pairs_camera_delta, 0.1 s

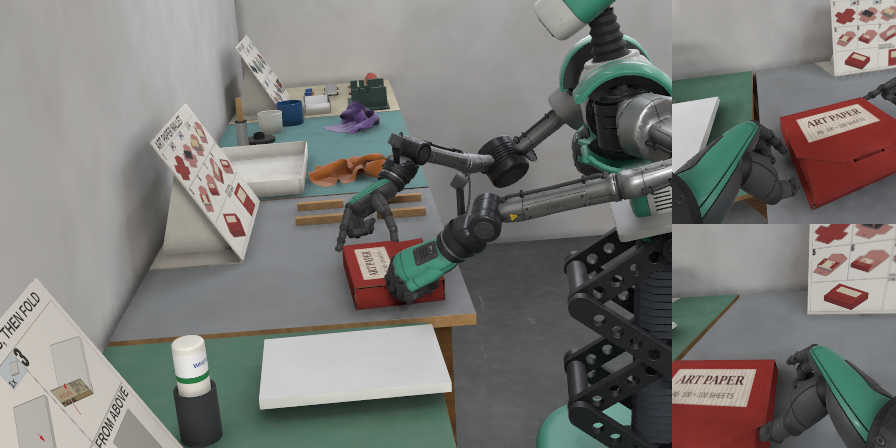R 61 36 1722, 5 92 -39, -97 14 18, 67, tips 16 -8 123, 15 104 124, 6 44 75, -10 40 66, -21 39 59. L 130 112 1485, 3 63 78, 99 -11 5, 24, tips 15 -20 125, 15 -74 126, 6 -44 74, -10 -40 66, -21 -39 60. Base. Camera 618, -8 -95 -31

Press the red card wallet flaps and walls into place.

R: position x=-1 y=-4 z=+2 rotation rx=+0.6 ry=+0.2 rz=+0.3 grip=-1 thumb thumb_x=+0 thumb_y=+1 thumb_z=+0 index index_x=+0 index_y=+2 index_z=+0 middle middle_x=+0 middle_y=+0 middle_z=+0 ring ring_x=+0 ring_y=+0 ring_z=+0 little little_x=+0 little_y=+0 little_z=+1 | L: position x=+0 y=+0 z=-2 grip=-1 thumb thumb_x=+0 thumb_y=+0 thumb_z=+0 index index_x=+0 index_y=+0 index_z=+0 middle middle_x=+0 middle_y=+0 middle_z=+0 ring ring_x=+0 ring_y=+0 ring_z=+0 little little_x=+0 little_y=+0 little_z=+0 | base forward=+0 left=+0 turn_left=+0.0
